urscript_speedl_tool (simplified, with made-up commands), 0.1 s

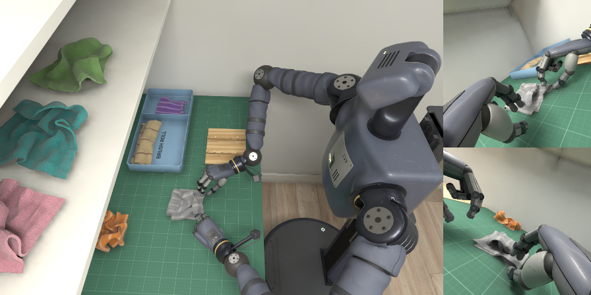R -58 1036 620, -52 78 -36, -77 -61 -19, 17, tips 15 31 124, 23 63 125, 6 64 125, -10 40 66, -21 39 59. L -50 1012 476, -22 82 52, 63 53 -57, 22, tips 15 -28 125, 24 -66 125, 6 -65 125, -10 -40 66, -21 -39 59. Base. Camera 1840, 0 78 63, 100 0 0

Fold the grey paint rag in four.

right: speedl(in_tool([-0.003, 0.016, 0.023, 0.00, -0.12, 0.11]), a=5)
right: rq_move(207)
right: set_thumb([0.000, 0.000, 0.000])
right: set_index([0.010, -0.011, -0.006])
right: set_middle([0.000, -0.019, -0.007])
right: set_ring([0.000, 0.000, 0.000])
right: set_little([0.000, 0.000, 0.000])
left: speedl(in_tool([0.000, 0.000, 0.000, 0.00, 0.00, 0.00]), a=5)
left: rq_move(198)
left: set_thumb([0.000, 0.000, 0.000])
left: set_index([0.000, 0.000, 0.000])
left: set_middle([0.000, 0.000, 0.000])
left: set_ring([0.000, 0.000, 0.000])
left: set_little([0.000, 0.000, 0.000])
set_base([0.000, 0.000, 0.00])
